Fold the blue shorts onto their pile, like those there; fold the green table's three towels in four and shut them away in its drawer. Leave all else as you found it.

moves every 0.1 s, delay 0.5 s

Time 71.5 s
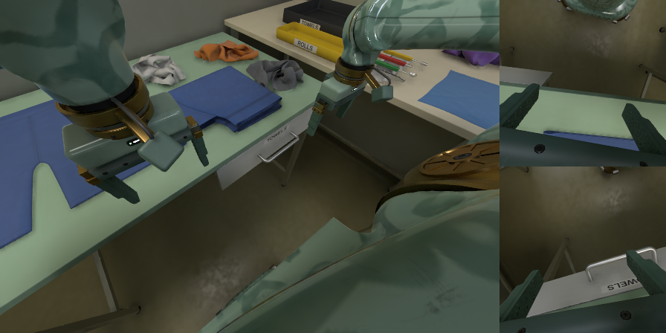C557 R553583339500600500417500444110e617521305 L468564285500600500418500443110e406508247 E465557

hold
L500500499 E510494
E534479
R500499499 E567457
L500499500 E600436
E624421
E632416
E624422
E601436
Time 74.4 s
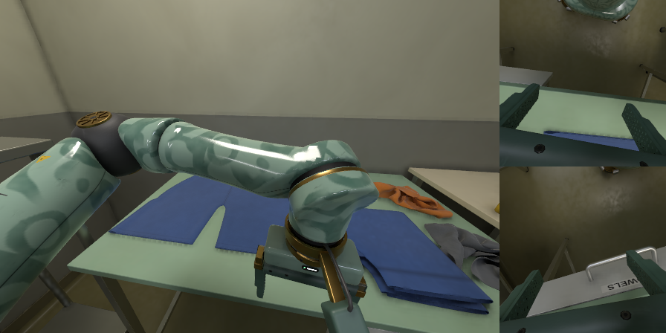C526 R616599258500600500404500528110e631537188 L520580289500600500404500527110e451521312 E515525

Re500500500 Le500492495
Re500500500 Le500492495
Re499498500 Le500490494
Re499498500 Le500490494
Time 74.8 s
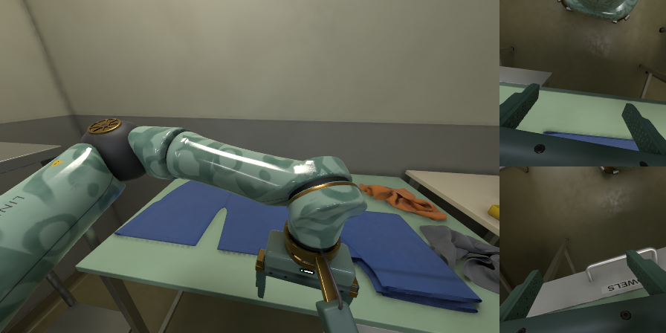C526 R617603261500600500404500528110e632542190 L521585292500600500404500527110e452524313 E515525

Re498498500 Le500490495
Re498497499 Le500491495
R499499500e497496499 Le500492495
Re496496499 Le500491494
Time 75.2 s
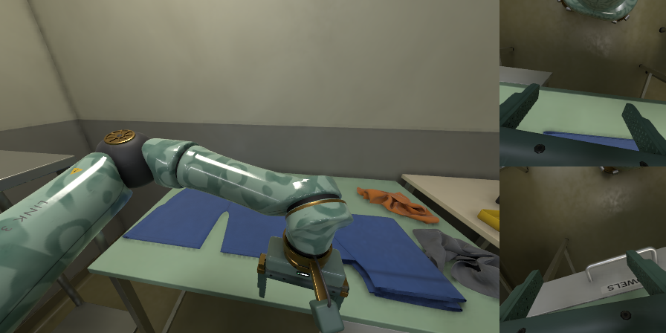C526 R618614266500600500404500528110e634551196 L522595297500600500404500527110e453529316 E515525

Re496495499 L499500499e501490494
Re496495499 Le501490494
Re496495499 Le501491494
Re495494499 Le501491494
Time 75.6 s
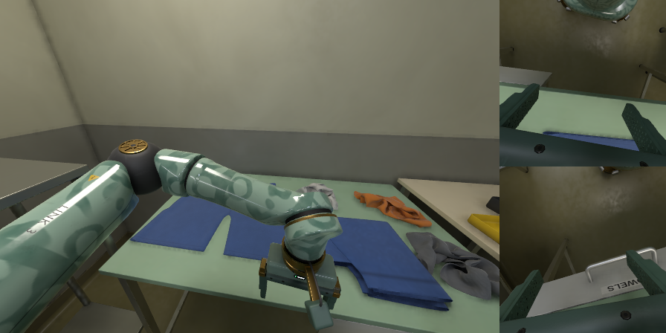C526 R619621269500600500404500528110e634558199 L523602300500600500404500527110e454534318 E515525

Re495494499 Le501491494
Re495494499 Le501491494
Re494494499 Le501492494
Re494493499 Le502491494
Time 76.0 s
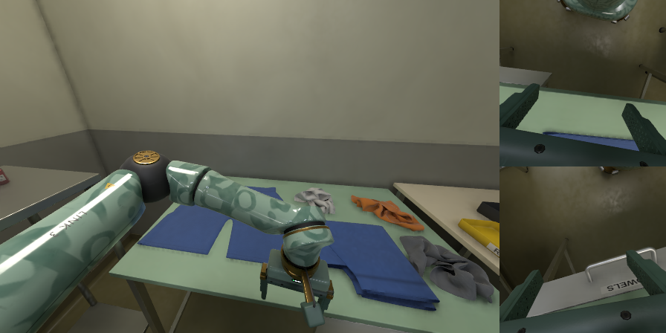C526 R620632274500600500404500528110e633566204 L525613305500600500404500527110e455539319 E515525

Re494492500 Le502491494
R499499499e494493500 L499499500e501492494
Re493493500 L499499500e501492494
Re493492500 Le502492494
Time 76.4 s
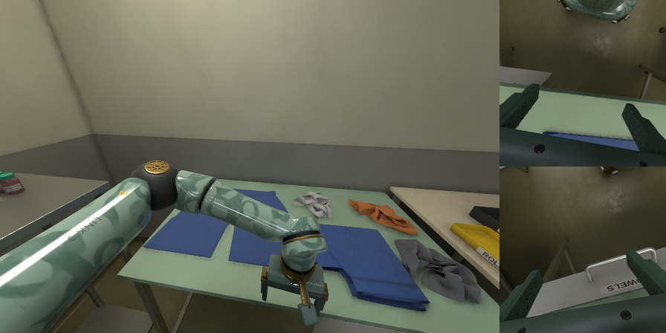C526 R621640277500600500404500528110e633572207 L525621308500600500404500527110e457544321 E515525

Re493492501 Le503492493
R499499500e493492501 Le503492493
Re493492501 Le502493493
Re492491501 Le502493493
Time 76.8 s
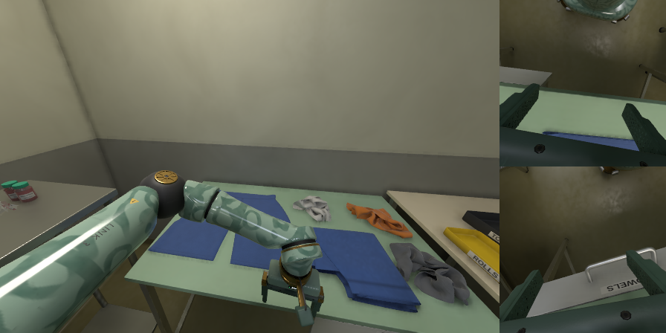C526 R622649280500600500404500528110e631578210 L526630312500600500404500527110e458550321 E515525

Re492492501 Le502493493
R500498500e494492501 Le502493494
Re495494500 L500499499e502494496
Re496495500 Le501495496
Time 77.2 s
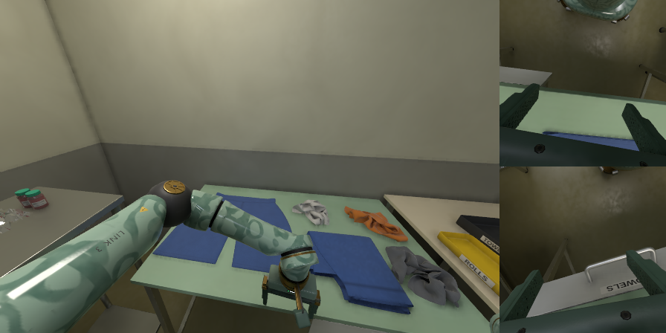C526 R623658283500600500404500528110e629584214 L527639314500600500404500527110e460555321 E515525

Re496495500 L499498500e501496496
Re496495500 Le501496497
hold
Re498497500 Le501498498
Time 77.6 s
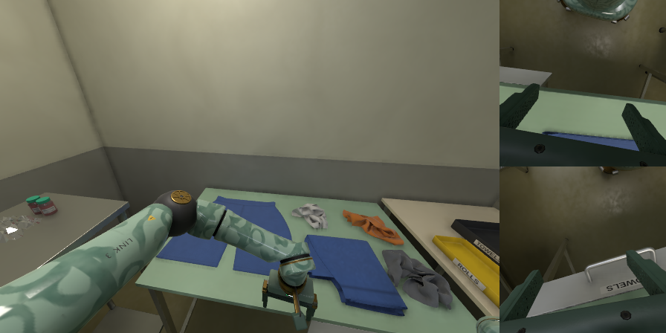C526 R623665286500600500404500528110e626589217 L528647317500600500404500527110e462561321 E515525

hold
R500498500 L500498500
hold
hold
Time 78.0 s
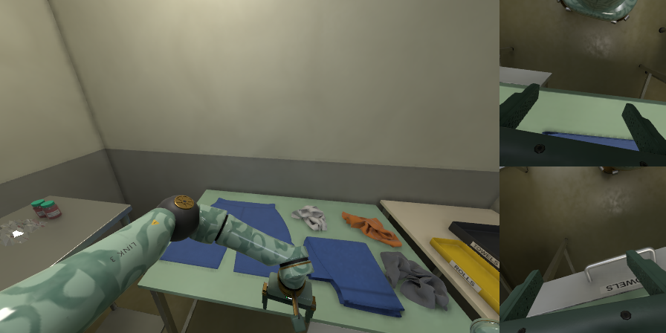C526 R624670287500600500404500528110e624591218 L528651318500600500404500527110e463563320 E515525

hold
E498502
E483512
E460528
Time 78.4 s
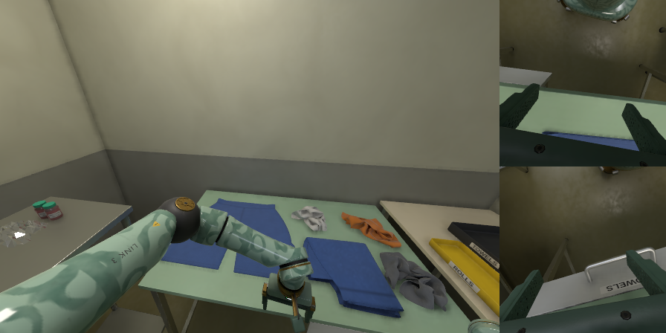C526 R624671287500600500404500528110e624592219 L528652318500600500404501527110e463564320 E515525

E441539
E443538
hold
hold
hold
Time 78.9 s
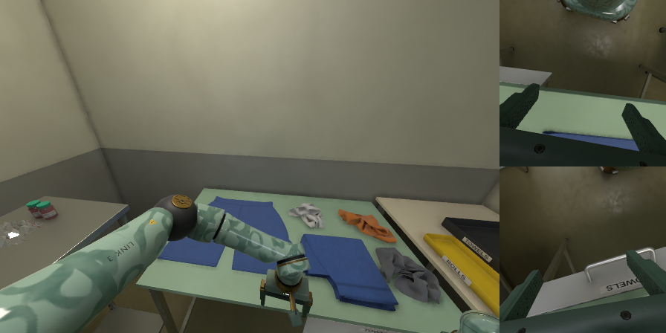C528 R620670294500600500402500522110e624591226 L523651319500600500402501521110e458563318 E512527

hold
hold
hold
hold
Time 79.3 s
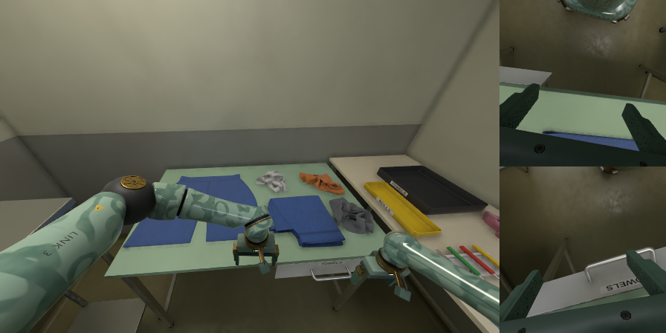C535 R605667316500600500400500503110e623588250 L505648323501600500400501502110e442560309 E501535

E499506
E499527
E499558
E500585
E500595
E500581
E500551
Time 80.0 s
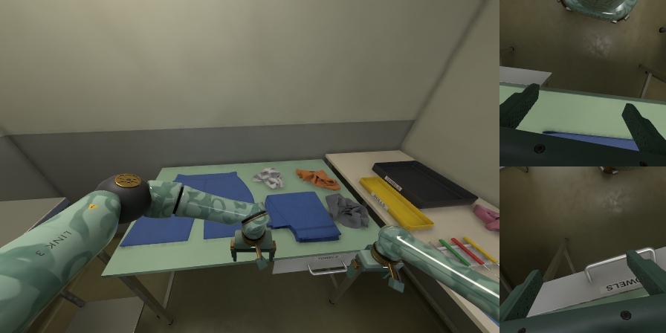C536 R605667317500600500400500502110e623588251 L504648323501600500400501501110e441560308 E500535

hold
hold
hold
hold
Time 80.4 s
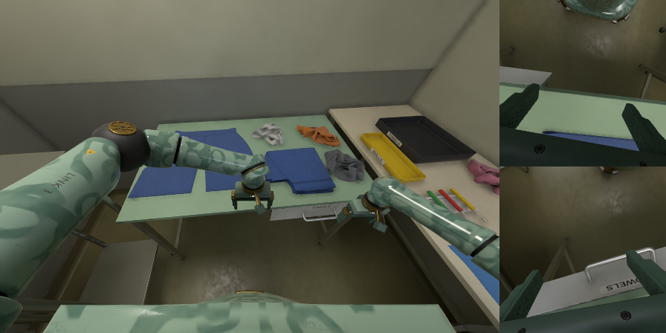C552 R604661320500600500400500502110e622582254 L504642325501600500400501501110e441554311 E500552

hold
hold
E504499
E522491
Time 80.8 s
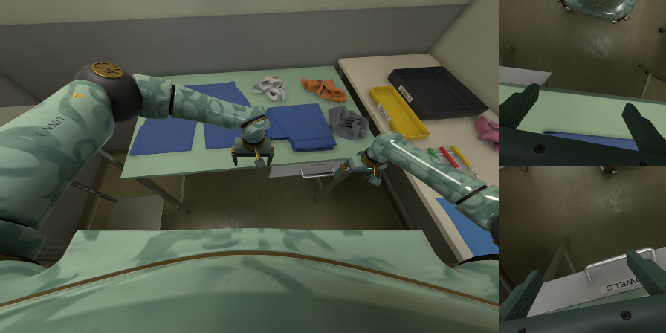C563 R604658323500600500400500502110e622579257 L504640328501600500400501501110e441551313 E500562

E553477
E588461
E617449
E632442
E630443
E613450
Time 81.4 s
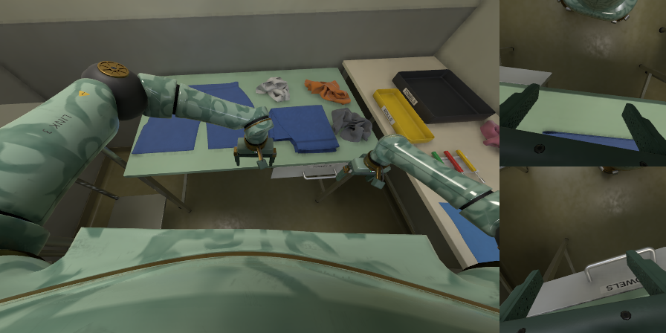C562 R608658318500600500400500506110e623579251 L508640327501600500400501505110e444551315 E502561

E581464
hold
hold
hold
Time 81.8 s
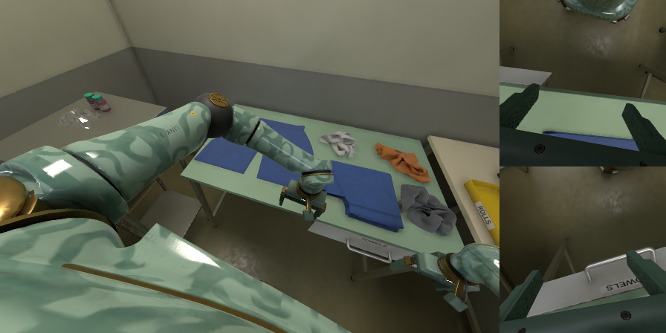C550 R634662256500600500414500551110e617583190 L550643310500600500414501550110e487555329 E530549

hold
hold
hold
hold
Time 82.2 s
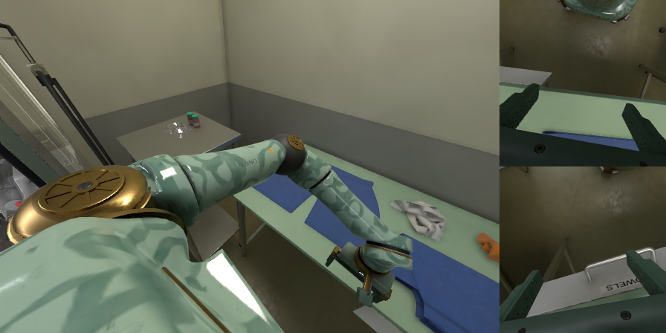C541 R635665207500600500437500577110e596586151 L574646287500600499436501577110e521558326 E550540

hold
R500499500 L500499500
hold
Re502502497 Le501502502
R500499499e503504495 Le501504504
Re503505494 Le501504505
R500498500e504505494 Le501504505
Re504507494 L499498500e501505506
Re505508494 Le502506506
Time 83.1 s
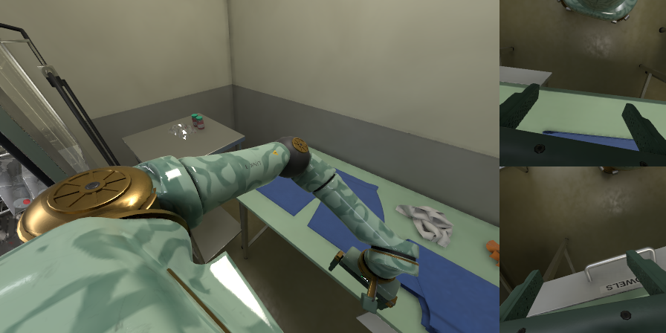C541 R634665207500600500437500578110e596586150 L574646287500600499436501577110e522558326 E550540

Re505507494 Le502506506
Re505507494 Le502507506
Re505507494 L500499500e502507506
Re505508495 Le502508506
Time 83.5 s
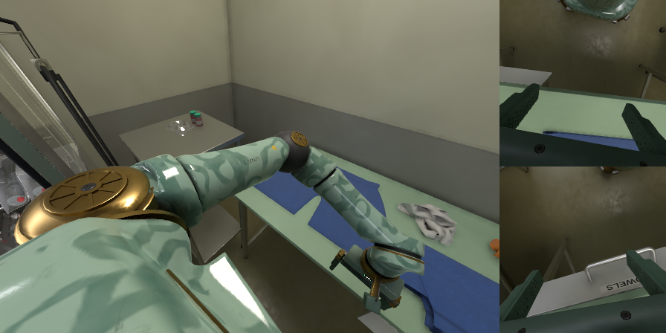C541 R633659205500600500437500578110e596583147 L573640286500600500436501577110e521554328 E550540

Re505507495 Le502508506
Re505507495 Le502508506
Re505507495 Le503508506
Re505507496 L500500499e503508506
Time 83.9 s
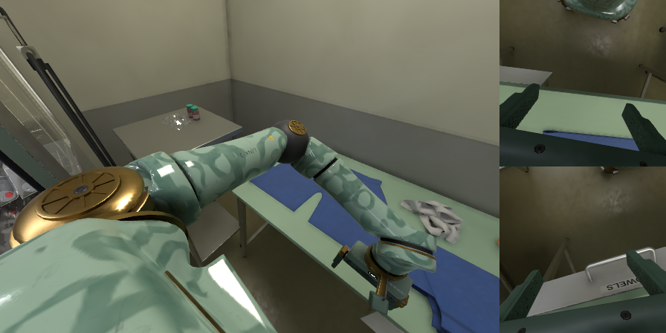C541 R631650204500600500437500578110e597578143 L571632284500600500436501577110e520549329 E550540

Re505507496 Le503508505
Re505507496 Le502509506
R500500500e505507496 Le502510506
Re504506497 Le502509506
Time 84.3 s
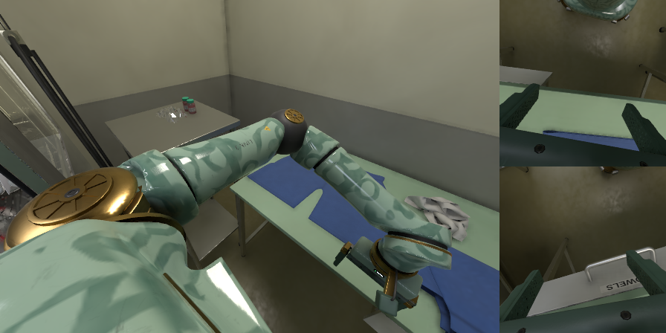C541 R629643202500600500437500578110e596572140 L569624283500600500436500577110e519544329 E550540

Re503505497 Le502508504
Re503504498 L500500500e502506503
R500500499e502503499 Le502505502
Re501503499 Le501504502
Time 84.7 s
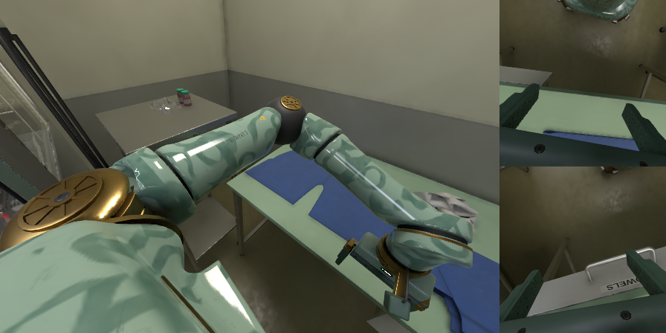C541 R627633200500600500437500578110e596566136 L566615280500600500436501577110e517538330 E550540

R500501500 L500500500
Re501502500 Le501502501
hold
hold
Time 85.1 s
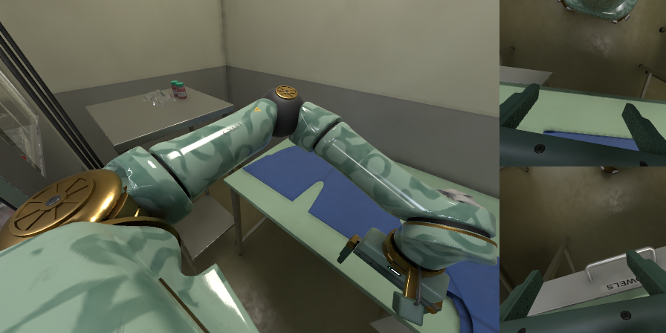C541 R624625198500600500437500578110e595560132 L564606278500600500437500577110e515534330 E550540

hold
hold
hold
hold
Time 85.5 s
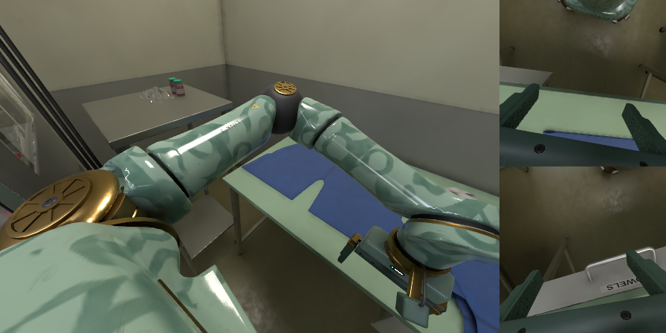C541 R624624198500600500437500578110e595559132 L563605278500600500437500577110e515532330 E550540

L499500497499500500500
L499500493497499500500
L498500489494498501500e499500501
L498500484491497501500e499500501
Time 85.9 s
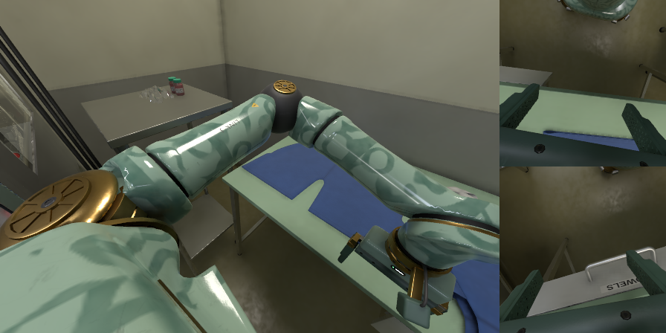C541 R623623197500600500437500578110e594559132 L563604278500600500437500577110e515532330 E550540

L498499480489496501500e499500501
L497498475486494501500e498504503
L497495471483493501500e498505503
L497493467481491502500e498505503
L499489463479489503500e498503502
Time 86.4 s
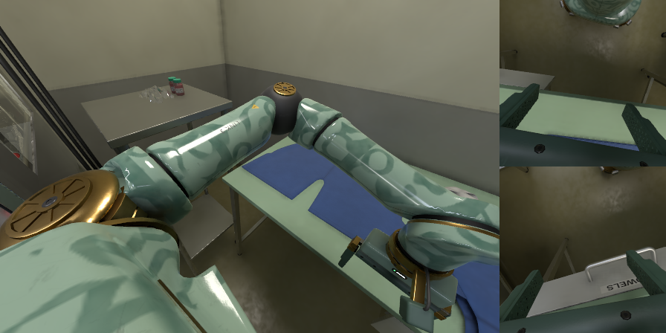C541 R623623197500600500437500578110e594559132 L563605274499600493435505576110e515532330 E550540

L501484460476487504500e498504502
L504479460474484504500e497506504
L507474461472481506500e496507505
R500499500 L512468463471479508500e496508505
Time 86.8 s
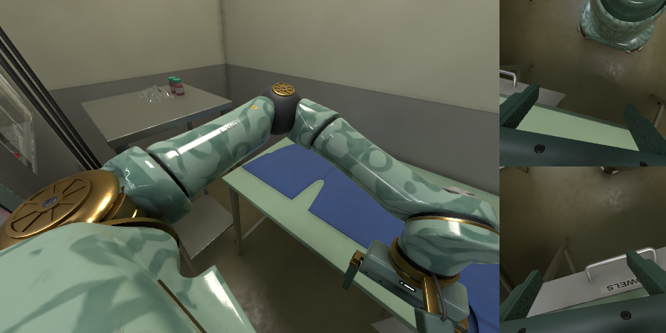C541 R623623197500600500437500578110e594559132 L561603263499596472428519567110e514534331 E550540

L517463467470476509500e496506504
L522461473469473511500e496508505
L528459482468470513500e495508505
L534460492468468515500e495509505
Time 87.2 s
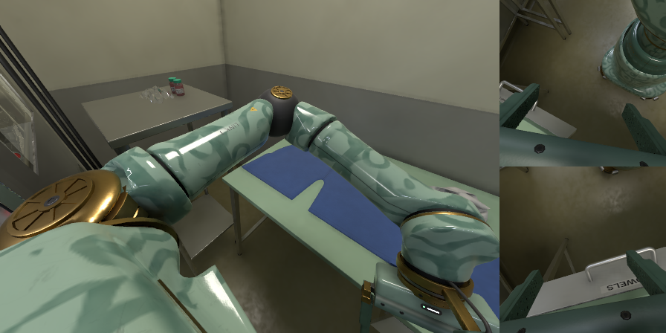C541 R623623197500600500437500578110e594559132 L562596247502581441415533541110e513535332 E550540

L539464503468466517500e495509505
L542471514469464519500e495510505
L543480526470463521500e495510505
L542489536471461523500e495510505
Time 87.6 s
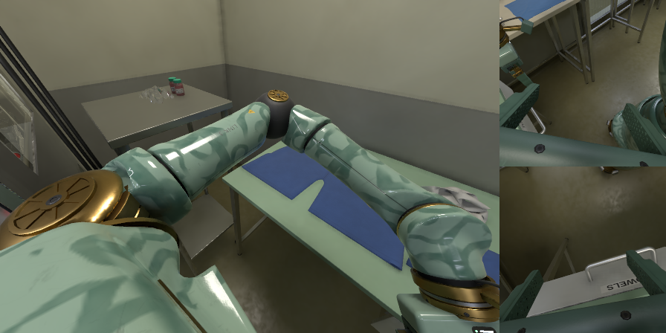C541 R623623197500600500437500578110e594559132 L569583235516555418404529501110e512537333 E550540

L538502545472460526500
L530514550474461528500
L520523551476461529500
L509531549476461531500e497507502
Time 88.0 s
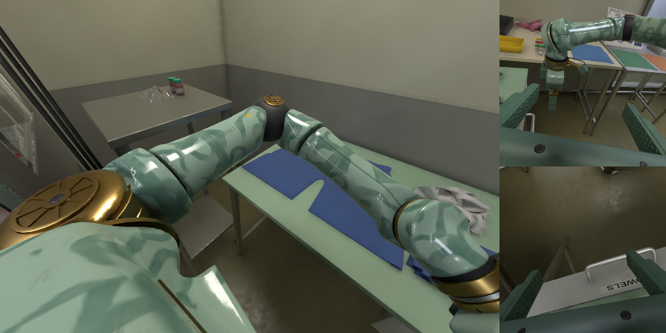C541 R623623197500600500437500578110e594559132 L587567236552522418418486444110e510541335 E550540

L498535544475462532500e498508501
L488536536473463532500
L479533525472464532500
L471529515472464531500
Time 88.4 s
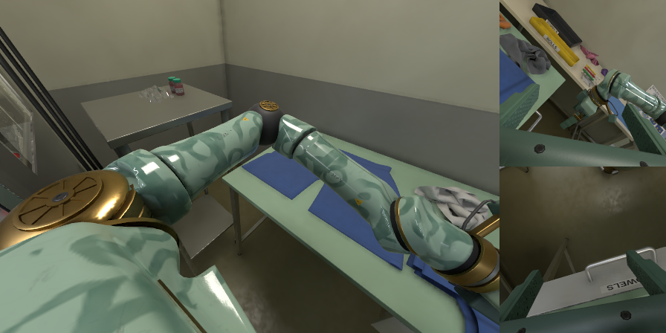C541 R623623197500600500437500578110e594559132 L601568252580520444464442427110e508543336 E550540

L466523507473464530500
L463518500475466528500e505497496
L462513496479468525500e505499496
L462509493482470523500e505499496
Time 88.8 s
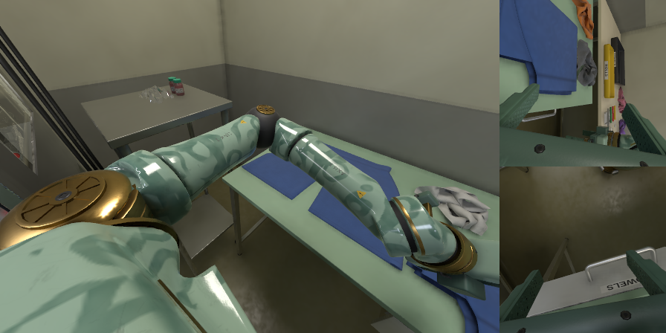C541 R623623197500600500437500578110e594559132 L600584272584551482541418461110e507546337 E550540

L462505492485472522500e505497496
L463502492488474521500e505497496
L464500492491476519500e505498496
L466499493494478517500e505498496
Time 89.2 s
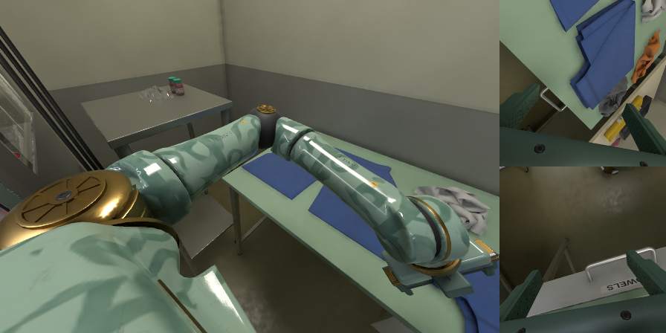C541 R623623197500600500437500578110e594559132 L588592275565576493576436514110e508546337 E550540

L468497494495480516500e504498497
L471495495497483514500e503498498
L473494496498485513500e503498497
L477494497499488511500e503498497
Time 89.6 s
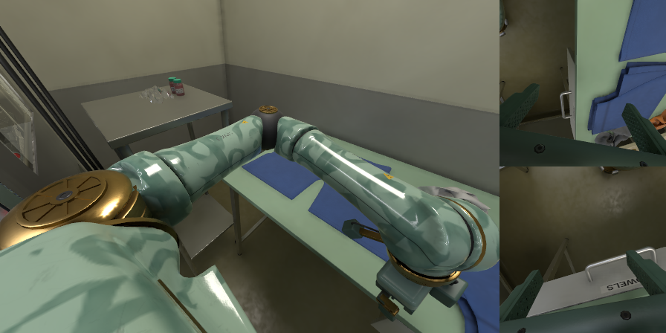C541 R623623197500600500437500578110e594559132 L570595272537593496575473561110e511545335 E550540

L480495497500490509500e503499497
L484495498501492507500e503499498
L487496499501493506500e502499498
L490497499501495505500e501499500
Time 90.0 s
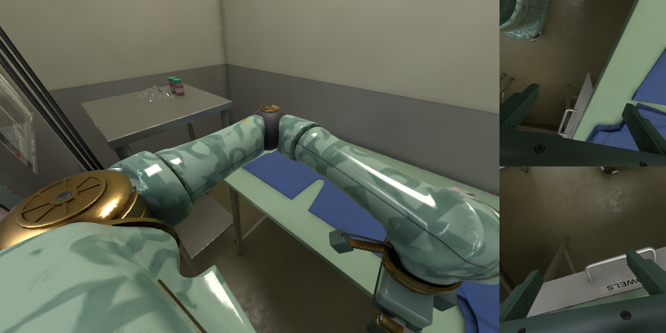C541 R623623197500600500437500578110e594559132 L557594270516599498559492581110e512544334 E550540

L493497499500497503500e501499499
L496498499500498502500e501500499
hold
hold
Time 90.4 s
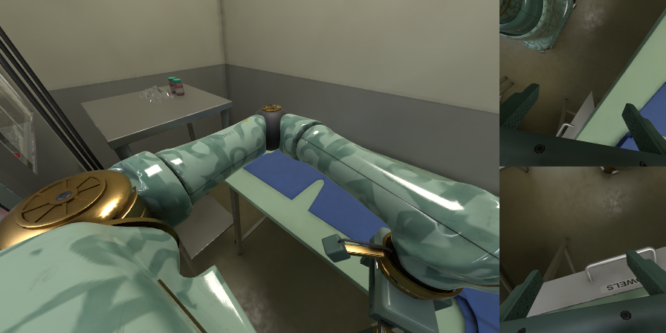C541 R623623197500600500437500578110e594559132 L549592269504600499547498588110e512544333 E550540

R500497500501500499485
R502481504502504497500
R505464508504507494485
R509459511505508493500
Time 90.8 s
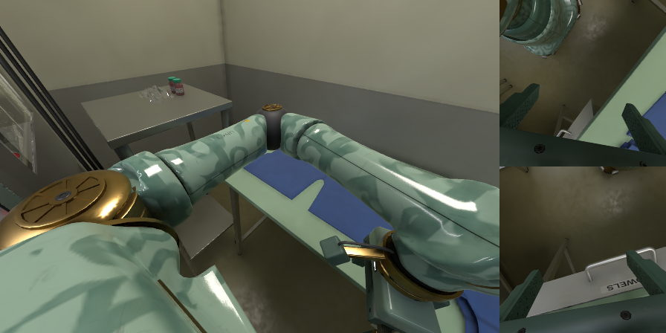C541 R623623197500600500437500578110e594559132 L547591269500600500543500590110e513544333 E550540

R511462514505509493492
R514468516505509492500
R517472519504509492492
R520474522503509492500
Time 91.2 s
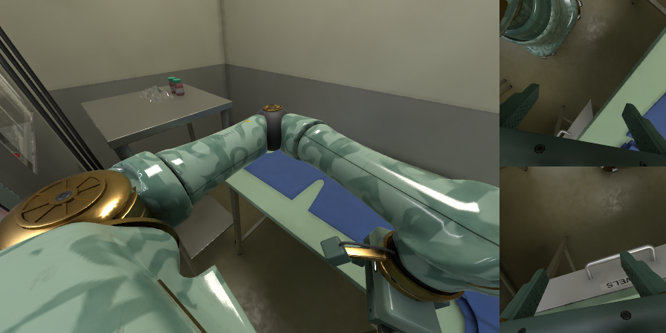C541 R624620198502600502439500579095e594557131 L547591269500600500543500590110e513544333 E550540

R523475525503509492492
R526477528503510492500
R528479531503510492492
R531481534503509492500
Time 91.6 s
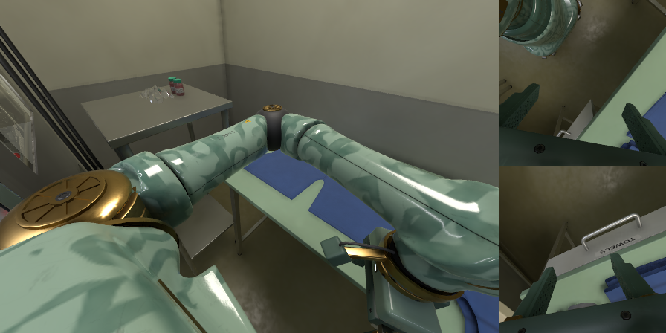C541 R628604204514599508449500586071e595554132 L547591269500600500543500590110e513544333 E550540

R534484536503509492492
R537488539503509492500e513511549
R536491538503509492500e510510550
R523495525
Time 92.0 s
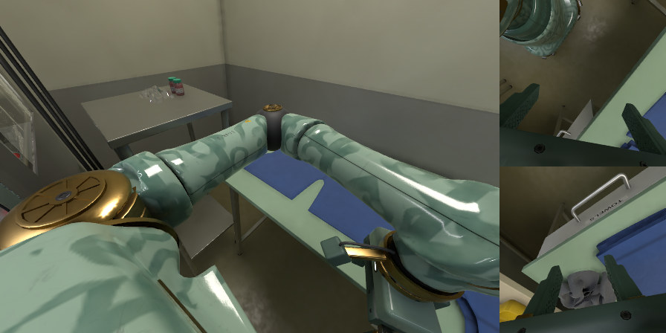C541 R640593215527596509464501593047e604562147 L547591269500600500543500590110e513544333 E550540

hold
R500500499
hold
hold
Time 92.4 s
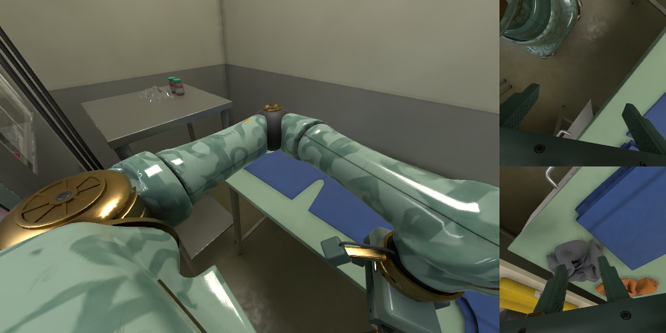C541 R655587231538592508477501597039e610566168 L547591269500600500543500590110e513544333 E550540

R500500500
B501499502
B503495510
B506489521
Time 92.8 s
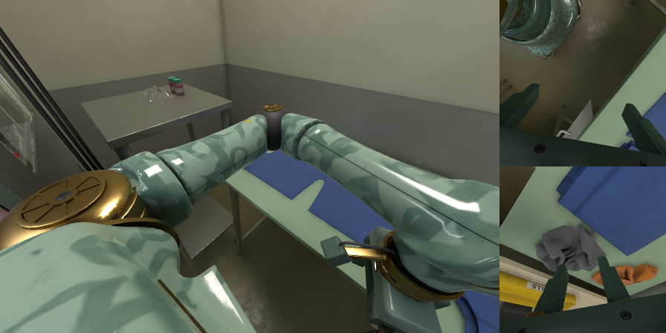C541 R659586235541591508480500598039e610566170 L547591269500600500543500590110e513544333 E550540

B510482532
B514477542
B517473551
B520468560
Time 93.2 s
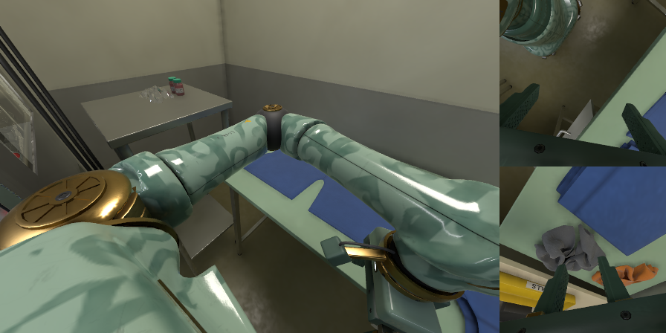C541 R659586235541591508480500598039e610566170 L547591269500600500543500590110e513544333 E550540

B522464568
B524462572
B526460577
B527458580
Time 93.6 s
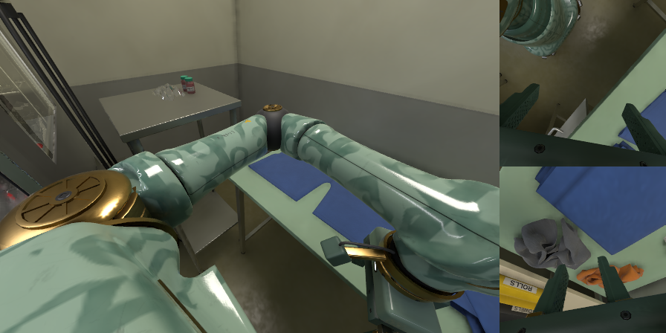C541 R659586235541591508480500598039e613566172 L547591269500600500543500590110e512544333 E550540

B528458581
B528457582
B527459578
B525461575
